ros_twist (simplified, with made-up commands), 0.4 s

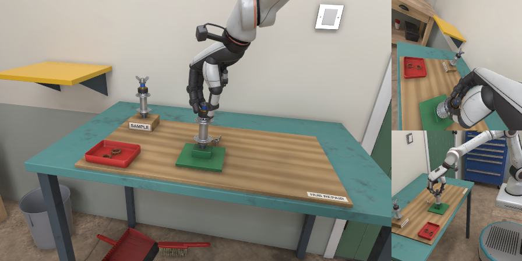R 582 395 169, 1 0 -100, 75 66 1, 27, tips 21 40 176, 34 88 178, 9 88 178, -14 61 79, -31 60 72. Base. Camera -74 291 401, 90 17 -41, 20 -98 4

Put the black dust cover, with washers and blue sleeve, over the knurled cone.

twist: {linear: {x: 0.001, y: 0.000, z: -0.009}, angular: {x: 0.00, y: 0.00, z: 0.00}}
gripper: {position: 0.029}
thumb: {thumb_x: -0.001, thumb_y: -0.033, thumb_z: 0.008}
index: {index_x: 0.002, index_y: 0.016, index_z: 0.004}
middle: {middle_x: -0.001, middle_y: 0.015, middle_z: 0.005}
ring: {ring_x: 0.000, ring_y: 0.000, ring_z: 0.000}
little: {little_x: 0.000, little_y: 0.000, little_z: 0.000}
cmd_vel: {linear: {x: 0.000, y: 0.000}, angular: {z: 0.000}}
